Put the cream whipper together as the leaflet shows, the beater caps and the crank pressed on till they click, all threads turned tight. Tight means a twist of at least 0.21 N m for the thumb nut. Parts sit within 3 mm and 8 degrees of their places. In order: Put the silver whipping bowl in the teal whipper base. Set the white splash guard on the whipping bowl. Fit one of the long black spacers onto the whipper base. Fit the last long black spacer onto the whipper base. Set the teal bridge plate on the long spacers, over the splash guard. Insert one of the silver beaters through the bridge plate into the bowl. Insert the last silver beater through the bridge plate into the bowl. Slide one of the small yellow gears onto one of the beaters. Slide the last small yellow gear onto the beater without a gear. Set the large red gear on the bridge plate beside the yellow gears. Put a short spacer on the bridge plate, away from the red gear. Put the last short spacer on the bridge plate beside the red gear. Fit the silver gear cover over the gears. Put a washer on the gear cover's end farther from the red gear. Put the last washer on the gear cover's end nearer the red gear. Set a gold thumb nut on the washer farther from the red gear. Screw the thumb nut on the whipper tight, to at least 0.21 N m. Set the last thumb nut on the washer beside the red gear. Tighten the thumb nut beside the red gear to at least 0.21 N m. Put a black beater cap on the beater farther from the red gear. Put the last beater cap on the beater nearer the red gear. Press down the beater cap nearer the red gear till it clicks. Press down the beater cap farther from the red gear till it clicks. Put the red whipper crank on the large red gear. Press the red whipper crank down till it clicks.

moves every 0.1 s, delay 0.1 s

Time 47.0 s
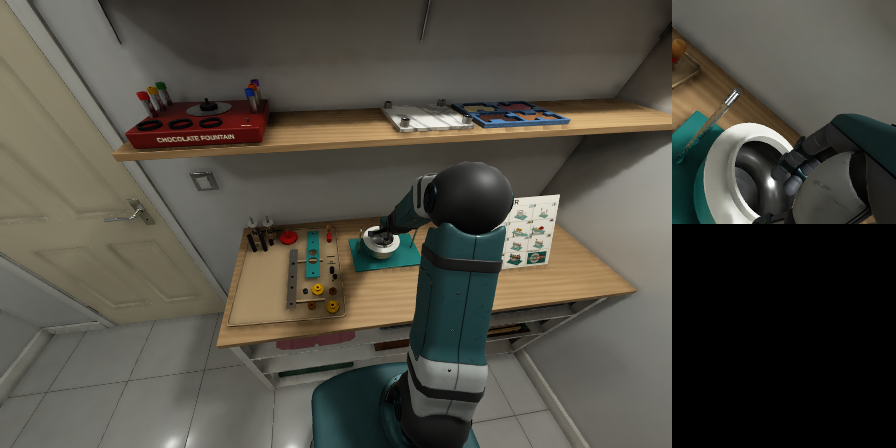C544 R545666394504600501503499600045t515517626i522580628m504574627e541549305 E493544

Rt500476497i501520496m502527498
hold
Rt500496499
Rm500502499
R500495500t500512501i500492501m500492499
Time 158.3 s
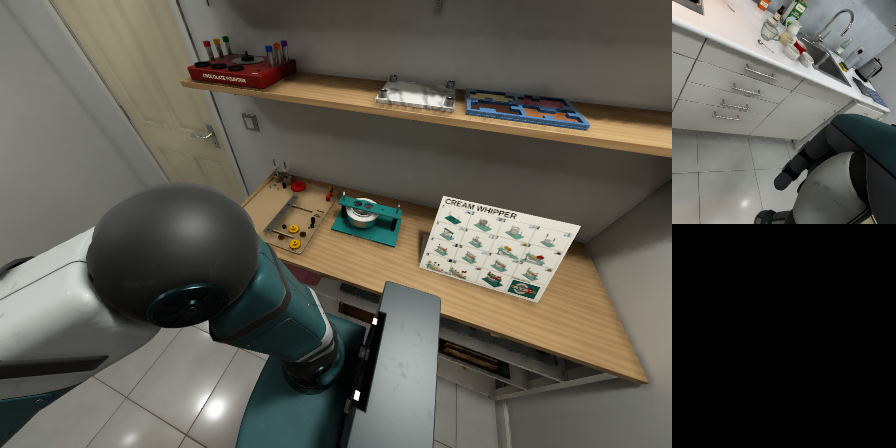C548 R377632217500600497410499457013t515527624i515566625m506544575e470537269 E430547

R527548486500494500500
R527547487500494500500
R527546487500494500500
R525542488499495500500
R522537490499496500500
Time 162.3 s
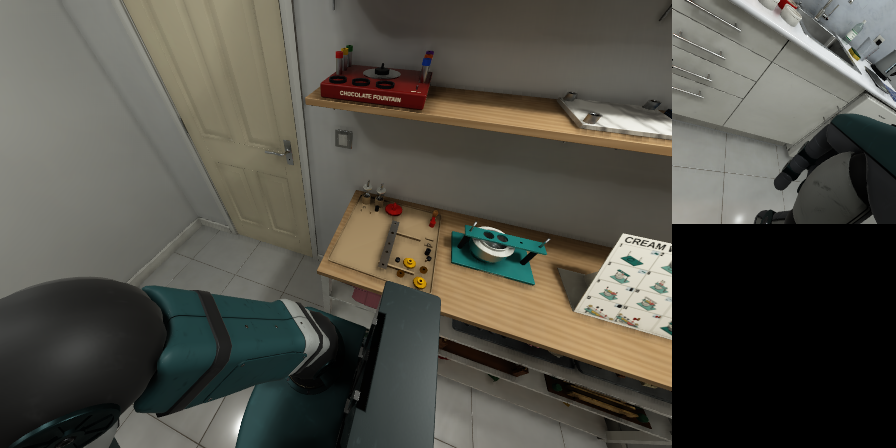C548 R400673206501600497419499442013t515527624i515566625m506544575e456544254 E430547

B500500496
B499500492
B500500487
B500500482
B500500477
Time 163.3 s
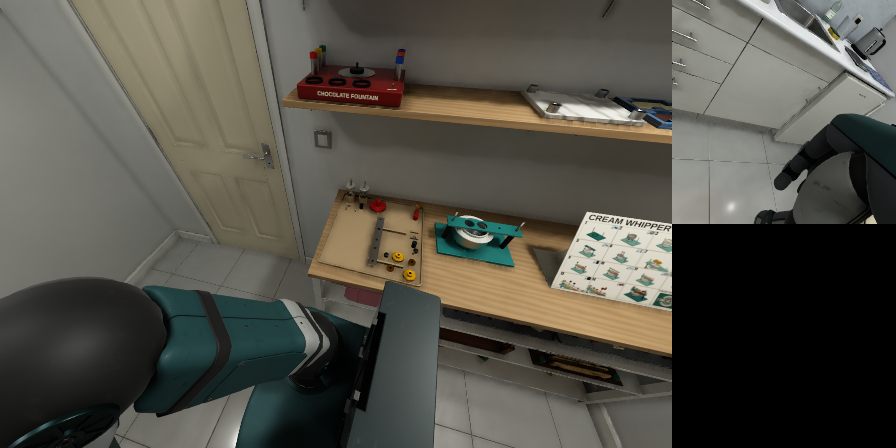C548 R400672206501600497419499442013t515527624i515566625m506544575e456544254 E430547

B500500453
B500500450
B500500446
B500500443
B500500439
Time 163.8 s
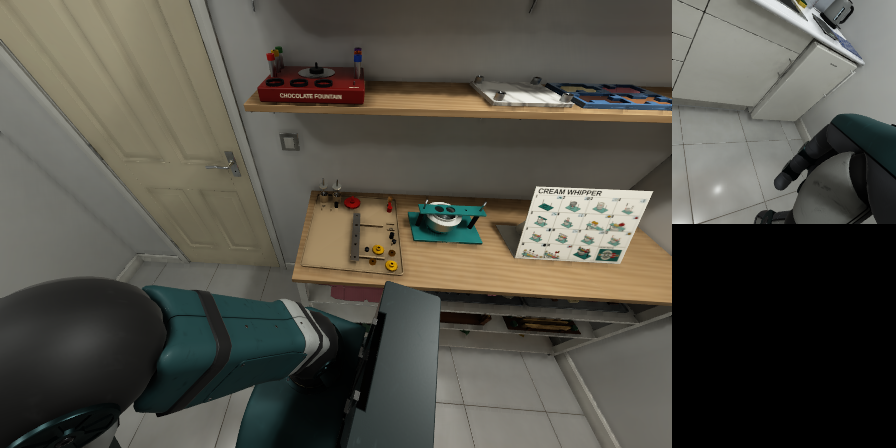C548 R400673206501600497419499442013t515527624i515566625m506544575e455544254 E430547

B500500437
B500500433
B500500430
R499499501 B500500427
B500500425
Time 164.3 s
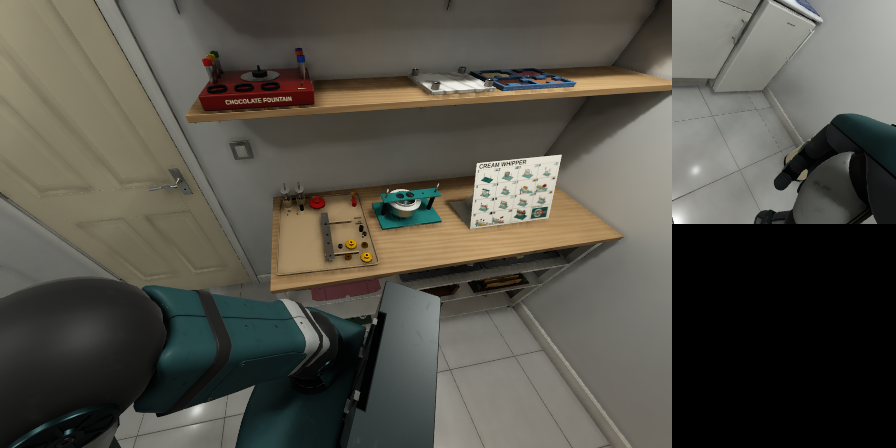C548 R400673206501600497419499442013t515527624i515566625m506544575e455544254 E430547

B500500423
B500500421
B500500419
B500500417
B500500416
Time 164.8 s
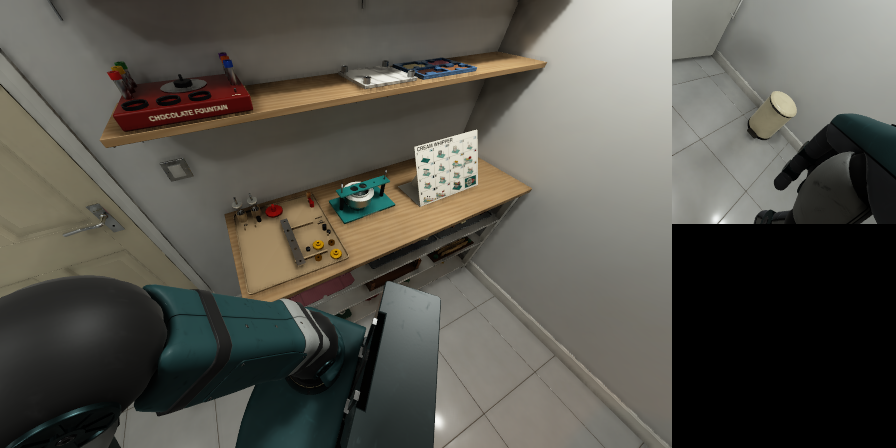C548 R400672206501600498419499442013t515527624i515566625m506544575e456544254 E430547

B500500415
B500500413
B500500412
B500500411
B500500412
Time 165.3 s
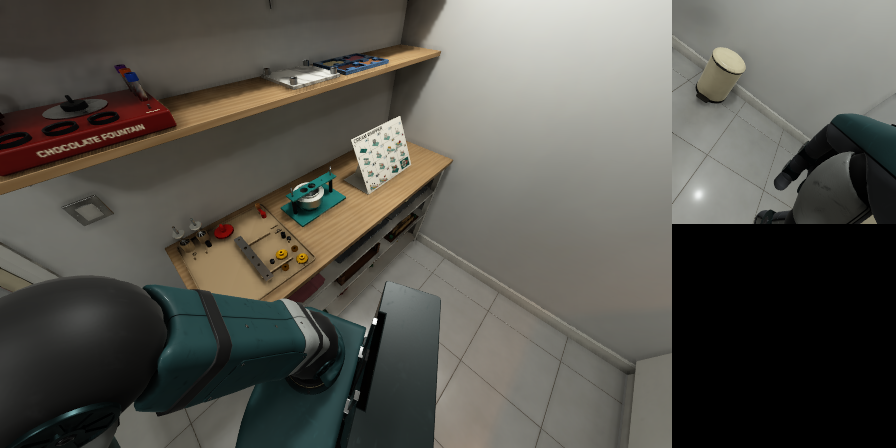C548 R400672206501600498419499442013t515527624i515566625m506544575e456544254 E430547

B500500411
B500500412
B500500411
B500500412
B500500412
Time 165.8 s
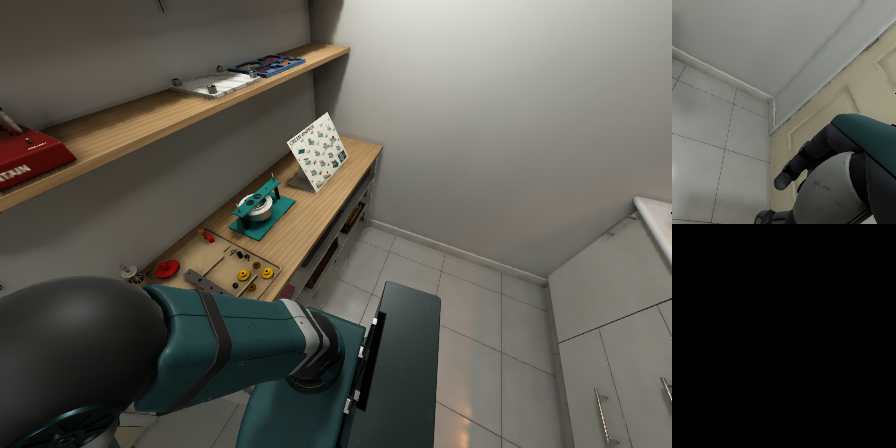C548 R400672206501600498419499442013t515527624i515566625m506544575e456544254 E430547

B500500413
B500500414
B500500416
B500500418
B500500419
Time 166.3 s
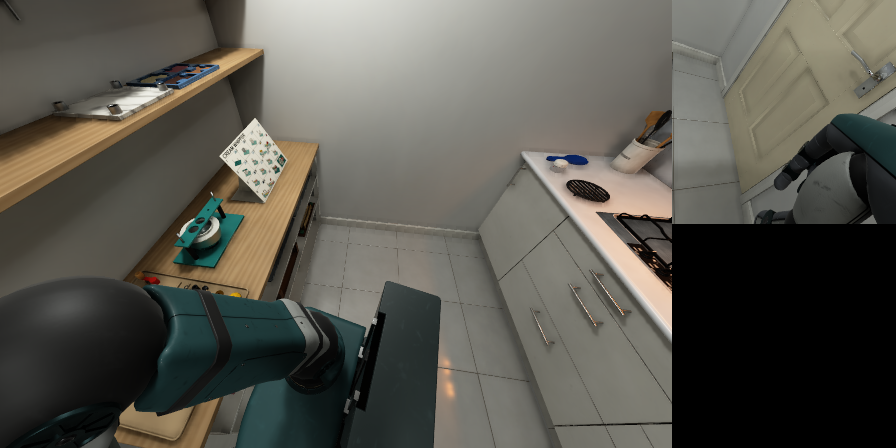C548 R400672206501600498419499442013t515527624i515566625m506544575e456544254 E430547

B500500421
B500500424
B500500425
B500500429
B500500431
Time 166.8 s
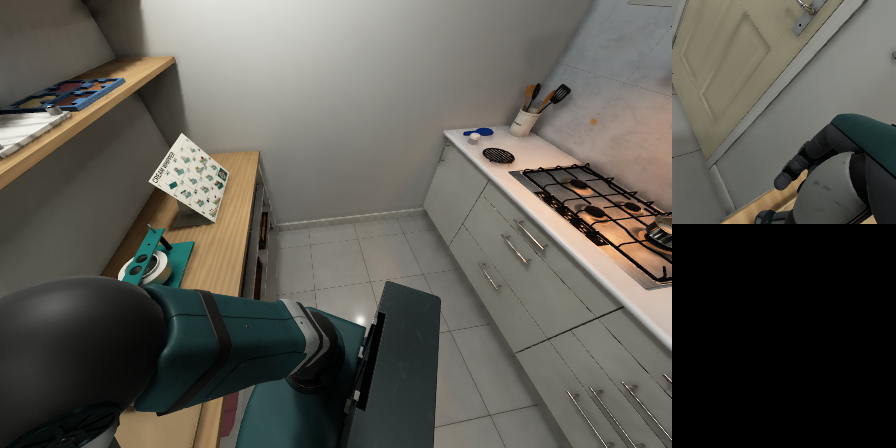C548 R400672206501600498419499442013t515527624i515566625m506544575e456544254 E430547

B500500434
B500500438
B500500441
R500500500 B500500444
B500500448
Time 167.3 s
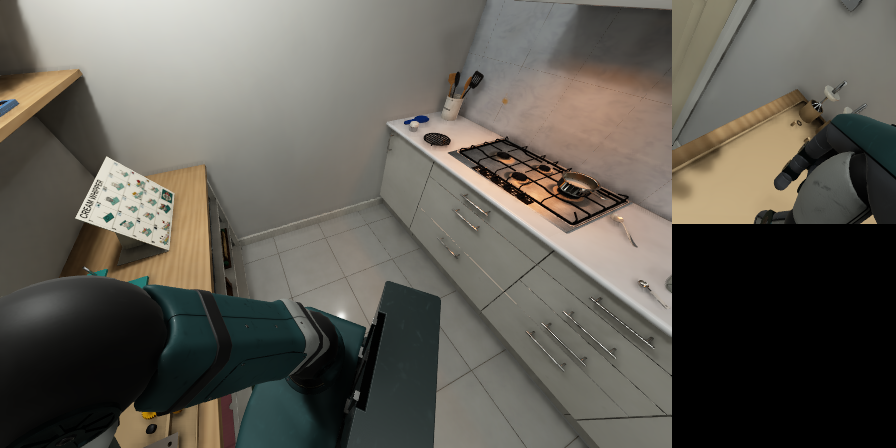C548 R400672206501600498419499442013t515527624i515566625m506544575e456544254 E430547

B500500451
B500500455
B500500459
R501500500 B500500463
B500500467
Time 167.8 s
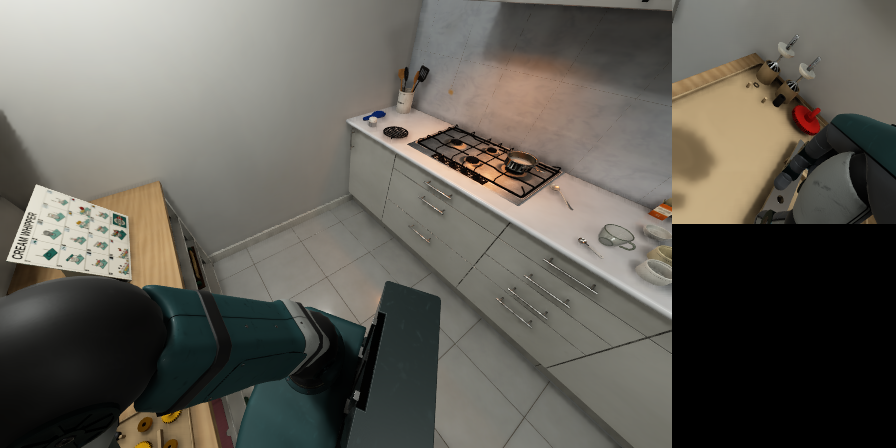C548 R400672206501600497419499442013t515527624i515566625m506544575e456544254 E430547

B500500471
B500500475
B500500479
R500500500 B500500484
B500500489
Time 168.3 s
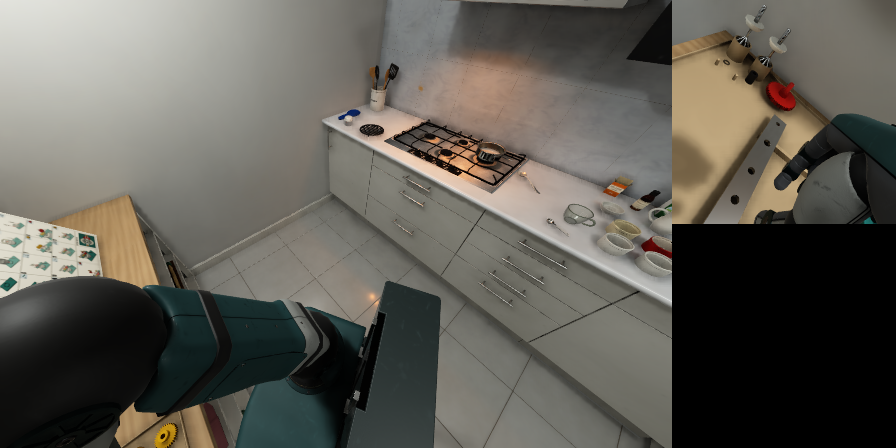C548 R400672206501600497419499442013t515527624i515566625m506544575e456544254 E430547

B500500493
hold
R500500500
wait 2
E506500
E523502
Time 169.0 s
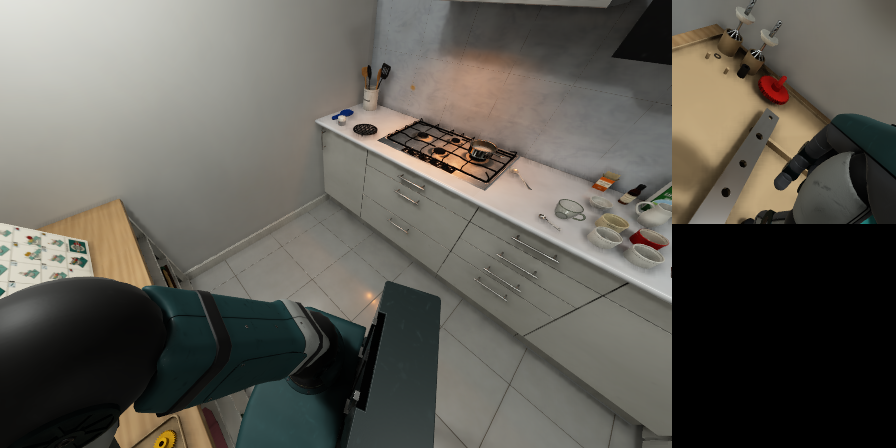C548 R400672206501600497419499441013t515527624i515566625m506544575e456544254 E430547

E550506
E581509
E610513
E634515
E652517
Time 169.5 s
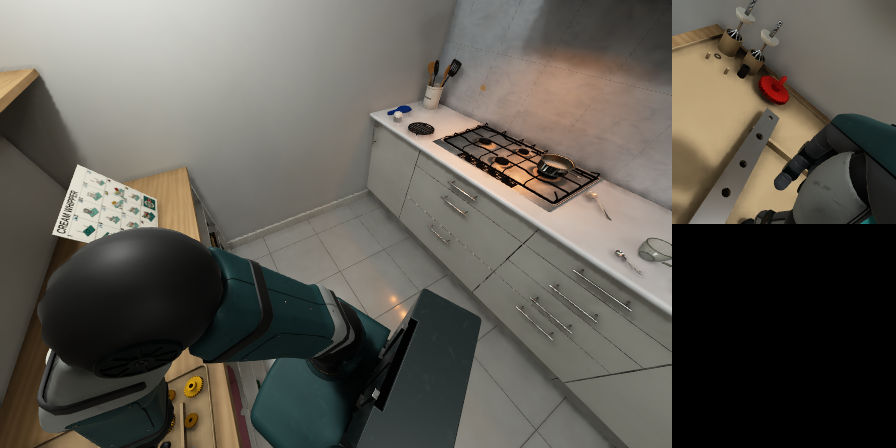C550 R399672235500600497405499467013t515527624i515566625m506544575e466543265 E447549

E662518
E665518
E659518
E646516
E625514
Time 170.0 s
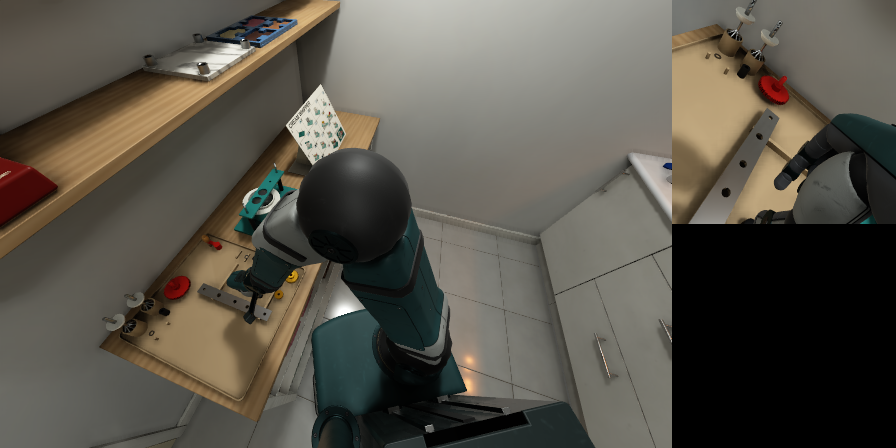C555 R439669307498600498413499549013t515527624i515566625m506544575e506541277 E495554

E598511
E566508
hold
hold
hold
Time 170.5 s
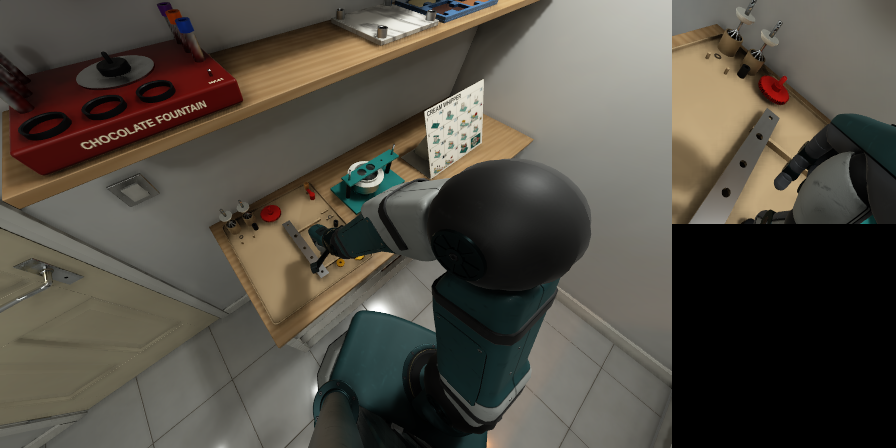C558 R486668327497600499448499585013t515527624i515566625m506544575e529539268 E525558

hold
hold
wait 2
R491491506500499500500
R480484513500497500500
R468486520500496500500
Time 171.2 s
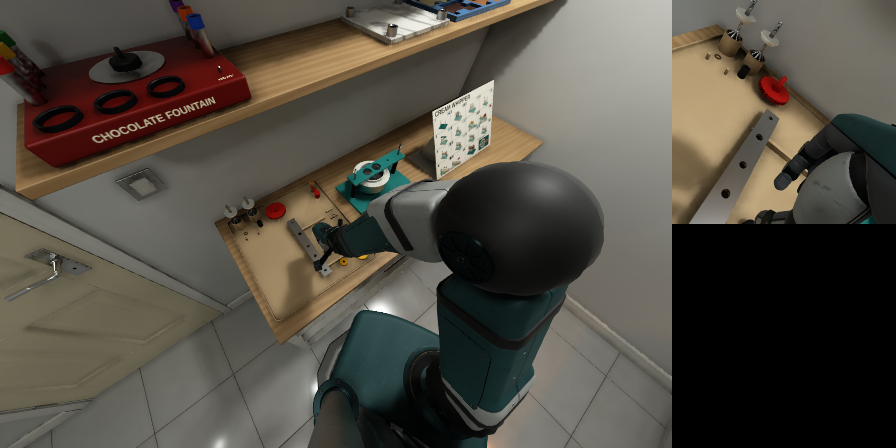C559 R486667328497600500449499586013t515527624i515566625m506544575e530539267 E526558

R460491525500495499500
R456494528500495499500
R455494528500495500500
R455494528501496500500
R455494528501496500500
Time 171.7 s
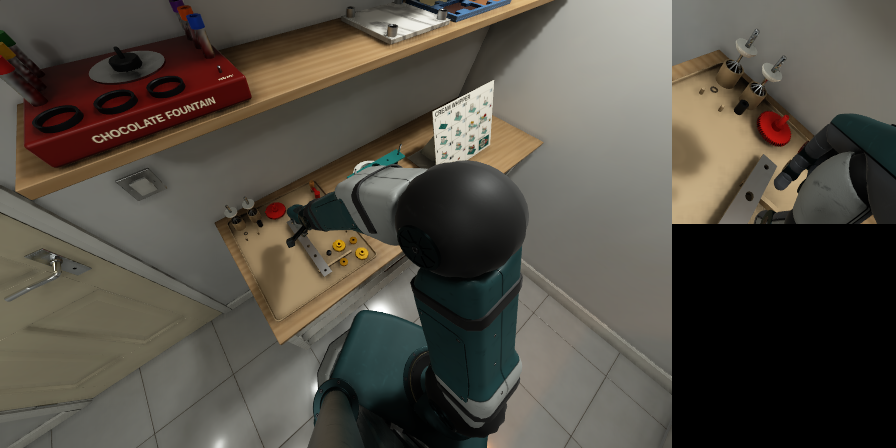C559 R466662341499600499442500581013t515527624i515566625m506544575e522544272 E526558

R455494528501496500500
R456494528501496500500
R456494527501497500500
R456494528501497501500
R456494527501497500500
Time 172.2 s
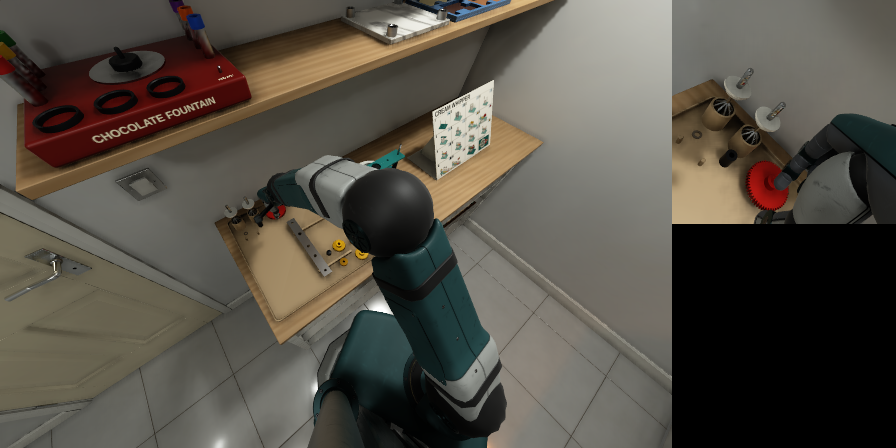C559 R442659356500600499436501577013t515527624i515566625m506544575e511556282 E526558

R458495526501497500500
R463495524
R467495521501498501500
R472496518
R478497514
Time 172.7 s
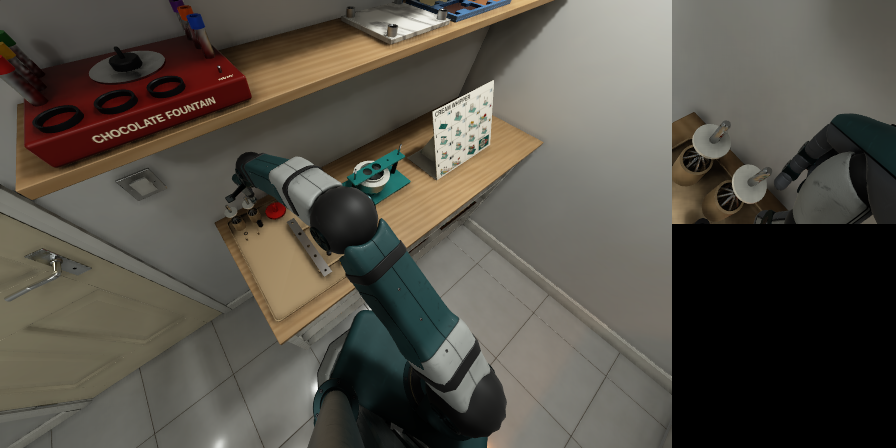C559 R421656370500600499432501573013t515527624i515566625m506544575e500573290 E526558

R487498508
hold
hold
R501500500500500500500
hold
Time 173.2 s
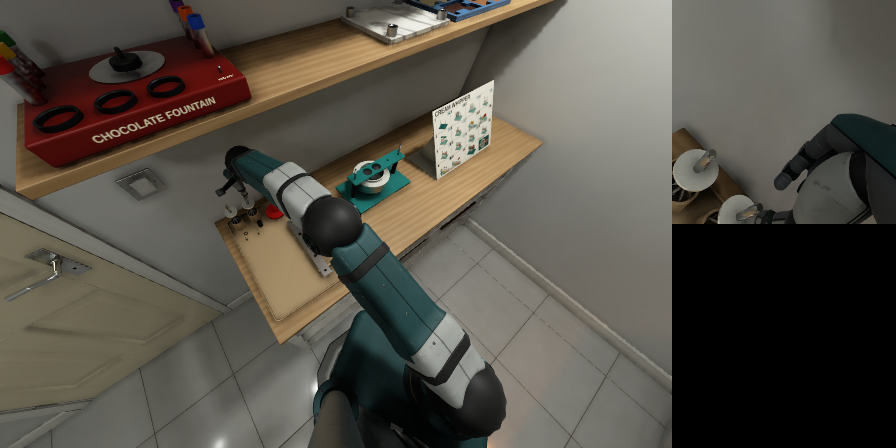C558 R415655374500600500432500573013t515527624i515566625m506544575e496581293 E526558

hold
hold
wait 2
R501499500
hold
hold
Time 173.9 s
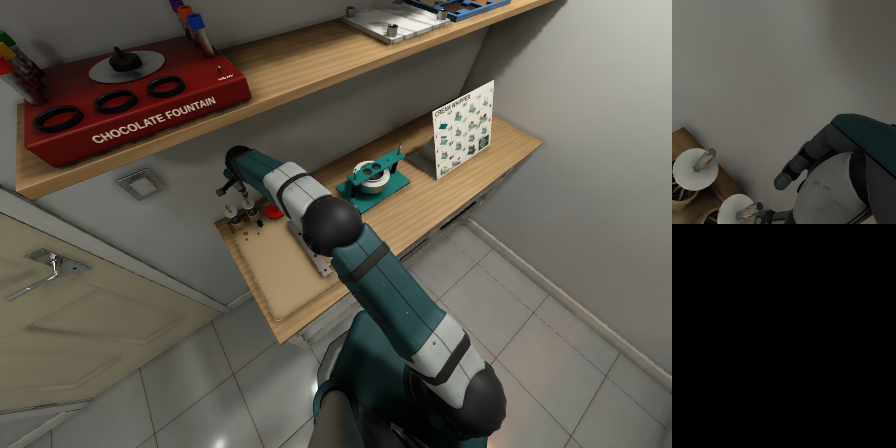C559 R415655374500600500432500573013t515527624i515566625m506544575e496581293 E526558

hold
R500512500
R500523500
R500525500
R500519500501499500500
R501510500
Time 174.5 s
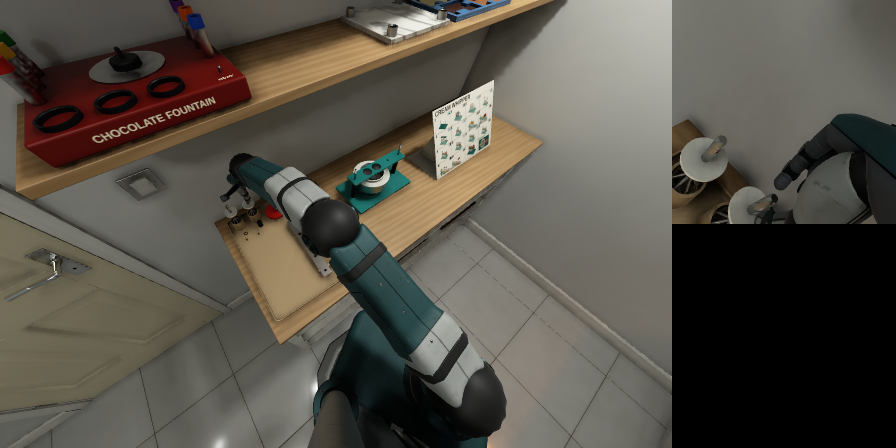C559 R415662374500600500432500573013t515527624i515566625m506544575e496584294 E526558

R500503500500500500500
R500500500
hold
Rt500504500i500495500
hold
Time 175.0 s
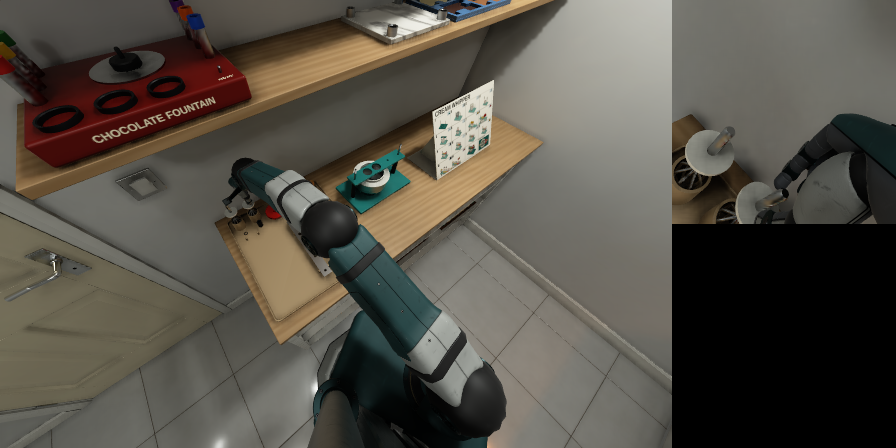C559 R415665374500600500431500573013t515527624i515566625m506544575e495585294 E526558

Rt500504500i500495500
Rt500504500i501495500
Ri501495500
Rt500503500i501495500
Rt499503500i500495500
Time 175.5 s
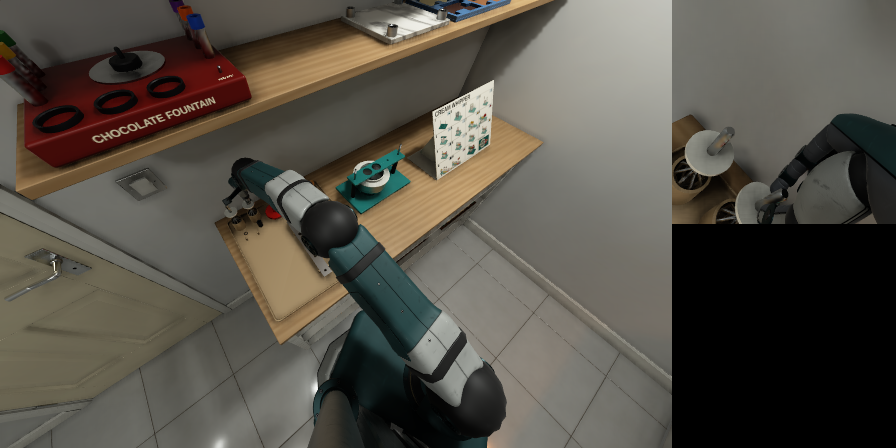C559 R415665374500600500431500573003t515533624i516558626m506544575e495585294 E526558

Rt499504500i500495500
Rt500502500i500497499
Rt501507497i501492496m500500498
Rt502513495i503487494m500500497
Rt502515494i503486494m500500497
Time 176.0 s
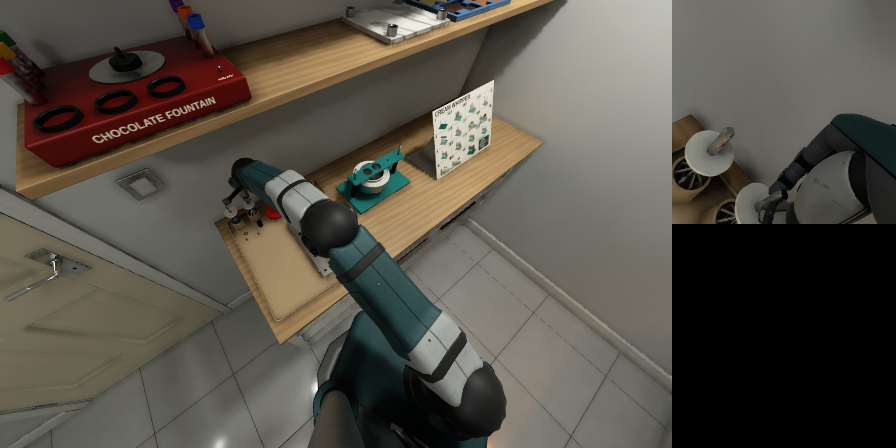C559 R415665374500600500431500573000t515535624i516555625m506544574e495585294 E526558

Rm500500497
Rm500500497
Rt502513496m500500497
Rm500500497
hold
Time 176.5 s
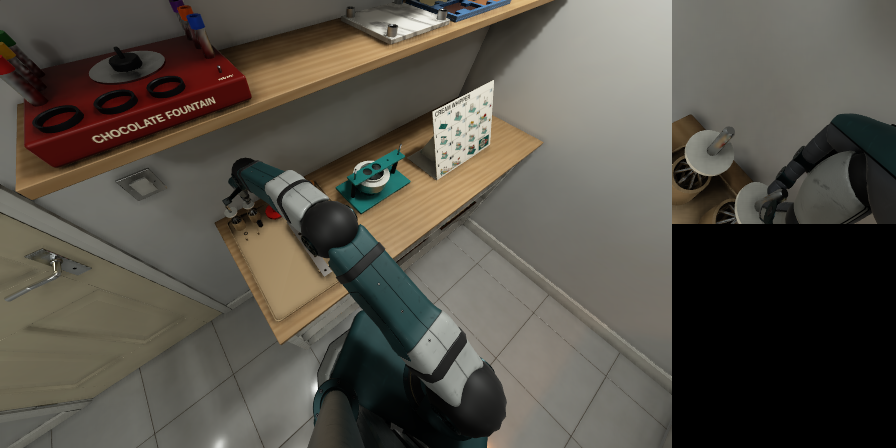C559 R415665374500600500431500573000t515535624i518555625m506544569e495585294 E526558

Rm500500497
hold
R500498499t502514495m500500497
R501488499
R502476500
R506466499t503514495m500501498
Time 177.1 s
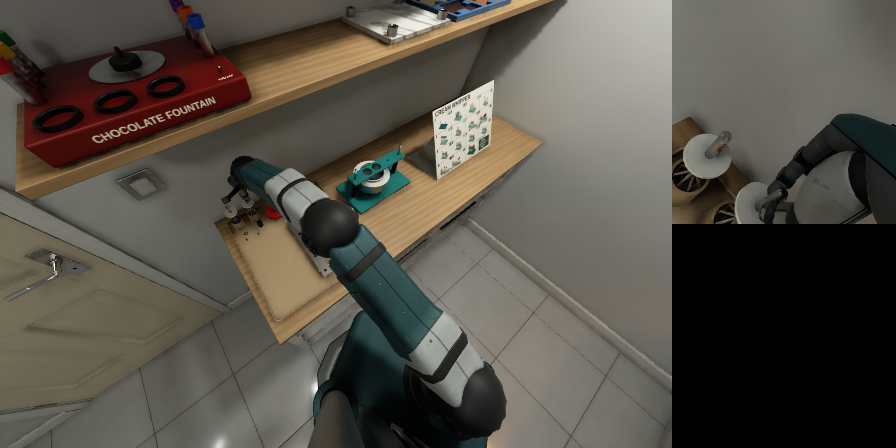C559 R415662374500600500431500573000t515536624i518555625m506544564e496584294 E526558

R514461497500501500500
R528464495500503500500
R541470493500504500500
R547473492499505500500
R549474492499505499500
